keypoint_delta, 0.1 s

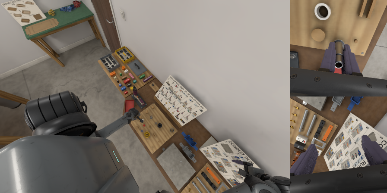R 514 664 -170, 0 100 0, 20 0 98, 94. L -95 1012 205, 0 100 0, -79 0 -61, 18. Base. Camera 1053, 0 91 40, 100 0 0

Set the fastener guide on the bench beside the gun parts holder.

R500500500 L500500500489501492511501509 B500500500
